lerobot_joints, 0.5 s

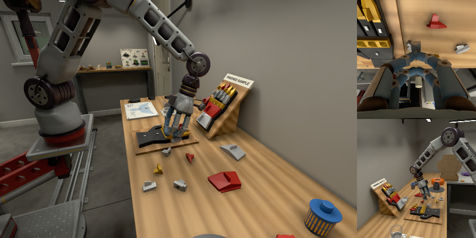R joints 30 34 98 -12 67 66, 694 -291 100, -37 -2 -93, 1 -100 1, 0, tips 18 -8 146, 18 7 146, -18 4 146, -18 -6 146. Torso joints 393. Base. Camera 519 -802 409, 33 84 -43, 93 -36 0
{"j1.pos": 29.9, "j2.pos": 33.7, "j3.pos": 98.1, "j4.pos": -12.5, "j5.pos": 67.4, "j6.pos": 66.3, "grip.pos": 0, "thumb_x.pos": 18.5, "thumb_y.pos": -8.2, "thumb_z.pos": 146.2, "index_x.pos": 18.4, "index_y.pos": 6.9, "index_z.pos": 146.1, "middle_x.pos": -18.4, "middle_y.pos": 4.1, "middle_z.pos": 145.8, "ring_x.pos": -18.4, "ring_y.pos": -6.0, "ring_z.pos": 145.5, "t1.pos": 392.8, "forward.pos": 0.0, "left.pos": 0.0, "turn_left.pos": 0.0}

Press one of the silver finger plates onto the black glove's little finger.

{"j1.pos": 21.9, "j2.pos": 33.2, "j3.pos": 99.7, "j4.pos": -8.7, "j5.pos": 67.7, "j6.pos": 74.7, "grip.pos": 0, "thumb_x.pos": 18.1, "thumb_y.pos": 6.3, "thumb_z.pos": 138.9, "index_x.pos": 18.4, "index_y.pos": -14.4, "index_z.pos": 134.8, "middle_x.pos": -18.4, "middle_y.pos": -16.1, "middle_z.pos": 134.6, "ring_x.pos": -18.4, "ring_y.pos": 13.5, "ring_z.pos": 135.3, "t1.pos": 392.8, "forward.pos": 0.0, "left.pos": 0.2, "turn_left.pos": 0.0}
